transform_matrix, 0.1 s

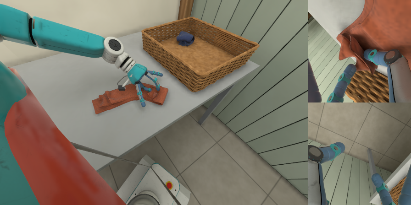R 403 -239 259, 0 -1 -100, 62 78 0, 60, tips 0 -37 124, 96 0 109, 0 36 123, -92 0 112. L 388 233 35, 19 -76 -63, -15 61 -78, 20, tips 0 17 123, 93 0 111, 0 -16 123, -92 0 112. Base. Head 37 54. Camera 134 44 383, 46 35 -81, 60 -80 0
right matrix: -0.782 0.623 -0.001 0.403 0.623 0.782 -0.005 -0.239 -0.003 -0.005 -1.000 0.259; gripper: 0.060; thumb: 0.000 -0.037 0.124; index: 0.096 0.000 0.109; middle: 0.000 0.036 0.123; ring: -0.092 0.000 0.112
left matrix: -0.970 -0.154 0.190 0.388 -0.245 0.607 -0.756 0.233 0.001 -0.780 -0.626 0.035; gripper: 0.020; thumb: 0.000 0.017 0.123; index: 0.093 0.000 0.111; middle: 0.000 -0.016 0.123; ring: -0.092 0.000 0.112
base: 0.000 0.000 0.000
head: 0.650 0.949

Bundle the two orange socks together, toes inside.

right matrix: -0.782 0.624 -0.001 0.403 0.624 0.782 -0.005 -0.239 -0.003 -0.005 -1.000 0.259; gripper: 0.059; index: 0.096 0.000 0.108; ring: -0.096 0.000 0.108
left matrix: -0.970 -0.153 0.190 0.387 -0.244 0.612 -0.753 0.236 -0.001 -0.776 -0.630 0.038; gripper: 0.028; thumb: 0.000 0.021 0.123; index: 0.096 0.000 0.109; middle: 0.000 -0.021 0.123; ring: -0.096 0.000 0.108
